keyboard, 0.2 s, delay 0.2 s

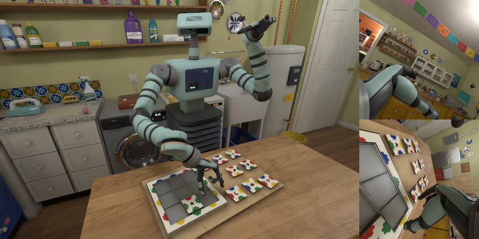R 86 419 395, 19 89 -40, 90 1 44, 40, tips 12 3 105, 13 75 105, 5 36 62. L 255 -61 640, -74 10 -66, -61 30 73, 81, tips 13 10 103, 18 -89 104, 3 -89 105. Camera 487, -2 40 92, 100 5 0

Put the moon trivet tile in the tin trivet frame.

R> d26 f8 w7 x1
